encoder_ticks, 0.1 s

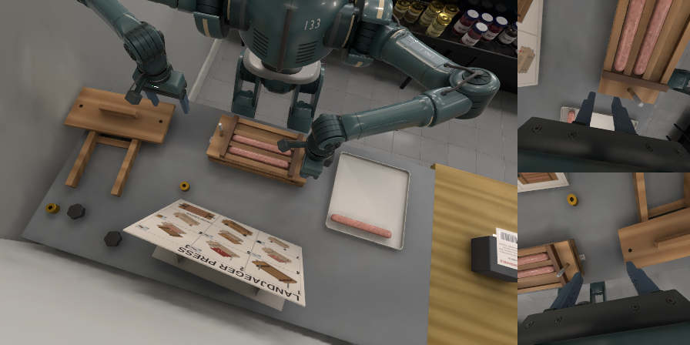R joints 138 66 -121 125 -67 91 57, 343 -270 202, -1 1 -100, -5 -100 -1, 78. L joints 113 37 -109 110 -74 79 -27, 419 133 137, 0 -1 -100, -100 9 0, 30. Torso joints 375. Base. Camera 729 18 835, -36 -2 -93, -20 98 6
3615,2794,669,3470,1286,3079,2696,78,3332,2471,804,3296,1204,2950,1742,30,375,0,0,2048

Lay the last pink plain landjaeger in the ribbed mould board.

3615,2793,670,3470,1287,3080,2697,78,3325,2534,794,3251,1189,2973,1639,30,374,0,0,2048
